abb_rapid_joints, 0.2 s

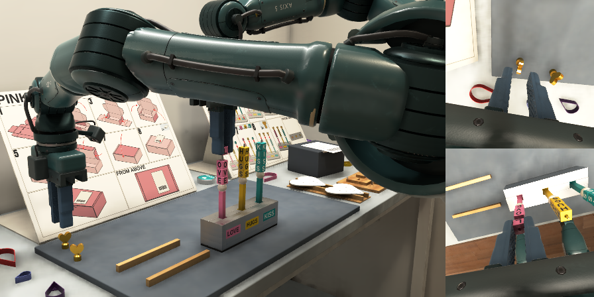R joints 118 1 -108 83 -59 78 76, 422 65 190, 0 0 -100, -2 -100 0, 13. L joints 99 26 -121 52 114 -74 104, 615 261 69, 1 0 -100, -99 12 -1, 21. Torso joints 338. Base. Camera -101 686 370, 63 -75 -22, -76 -65 1
T_ROB_R: MoveAbsJ [117.8,0.8,-108.3,83.3,-59.3,77.6,75.6], vmax, fine, tool0;
T_ROB_R: g_MoveTo 13.0;
T_ROB_L: MoveAbsJ [99.2,25.6,-121.2,52.1,114.1,-74.0,103.8], vmax, fine, tool0;
T_ROB_L: g_MoveTo 21.0;
Set_torso [338.4];
Set_base [0.0,0.0,0.0];

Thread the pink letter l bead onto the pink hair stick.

T_ROB_R: MoveAbsJ [117.2,0.9,-108.9,84.2,-60.1,76.5,76.2], vmax, fine, tool0;
T_ROB_R: g_MoveTo 8.6;
T_ROB_L: MoveAbsJ [96.7,24.5,-121.1,50.3,113.6,-73.1,104.9], vmax, fine, tool0;
Set_base [-0.2,-0.1,0.0];
